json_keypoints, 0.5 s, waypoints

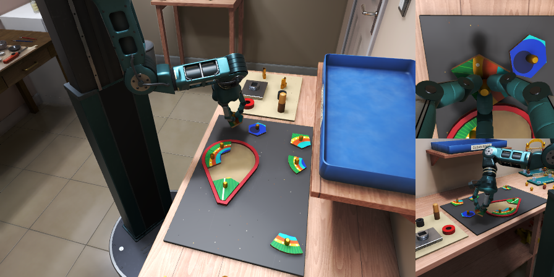R 182 291 81, 6 23 -97, 100 -2 5, 8, tips 0 -12 152, 10 6 152, -12 7 152. Base. Camera 763 -339 723, -57 49 -66, 69 72 -6
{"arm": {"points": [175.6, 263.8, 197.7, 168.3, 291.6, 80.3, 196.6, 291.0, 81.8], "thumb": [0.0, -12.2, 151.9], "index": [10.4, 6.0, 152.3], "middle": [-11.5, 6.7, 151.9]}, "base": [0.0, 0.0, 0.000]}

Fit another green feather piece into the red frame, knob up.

{"arm": {"points": [198.7, 208.4, 201.0, 215.1, 247.3, 88.2, 231.2, 256.6, 95.6], "thumb": [0.0, -0.1, 145.7], "index": [-5.3, -3.0, 143.1], "middle": [3.0, -1.3, 142.9]}}
